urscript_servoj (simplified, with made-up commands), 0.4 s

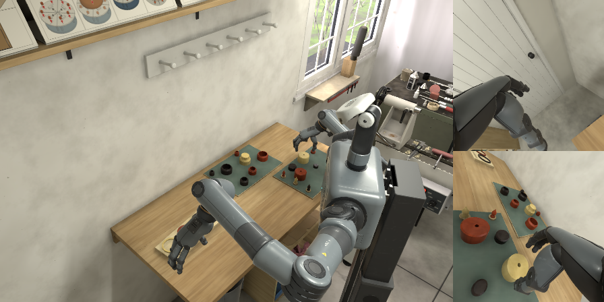R joints -36 32 55 104 77 -79 -50, 205 -649 966, 0 0 -100, 99 11 0, 69, tips 16 3 123, 27 89 124, 6 90 125, -13 40 66. L joints 76 96 -59 113 -108 97 -92, 507 339 1230, 0 -1 -100, -56 -83 1, 96, tips 17 13 122, 29 -106 123, 6 -107 125, -18 -107 121. Torso joints 774. Camera 236 1043 2169, 18 -78 -60, -97 -24 2
right: servoj([-0.6342, 0.5573, 0.9646, 1.8095, 1.3485, -1.3774, -0.8677])
right: rq_move(71)
right: set_thumb([0.016, 0.003, 0.123])
right: set_index([0.027, 0.089, 0.124])
right: set_middle([0.006, 0.090, 0.125])
right: set_ring([-0.013, 0.040, 0.066])
left: servoj([1.3249, 1.6708, -1.0235, 1.9652, -1.8927, 1.6975, -1.6007])
left: rq_move(0)
left: set_thumb([0.017, 0.013, 0.122])
left: set_index([0.029, -0.106, 0.123])
left: set_middle([0.006, -0.107, 0.125])
left: set_ring([-0.018, -0.107, 0.121])
set_torso([0.774])

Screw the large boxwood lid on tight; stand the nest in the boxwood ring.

right: servoj([-0.6123, 0.5328, 0.9160, 1.7563, 1.3187, -1.3292, -0.9182])
right: rq_move(70)
right: set_index([0.027, 0.090, 0.124])
right: set_middle([0.006, 0.089, 0.125])
right: set_ring([-0.013, 0.041, 0.066])
